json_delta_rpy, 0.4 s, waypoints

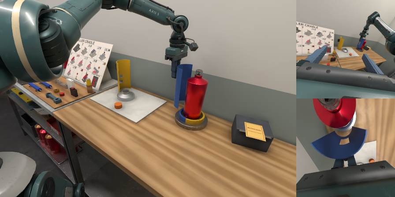R 265 -656 205, -1 -2 -100, -62 78 -1, 12. L 426 113 326, 18 -98 -7, -98 -18 9, 110. Base. Camera -398 -381 461, 86 -20 -48, -21 -98 2

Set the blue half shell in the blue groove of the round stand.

{"right": {"position": {"x": -12.3, "y": -7.6, "z": -3.8}, "rotation": {"roll": -0.1, "pitch": 0.0, "yaw": -0.1}, "grip": 0.00}, "left": {"position": {"x": -0.1, "y": 0.2, "z": -0.2}}, "base": {"forward": 0.0, "left": 0.1, "turn_left": 0.0}}
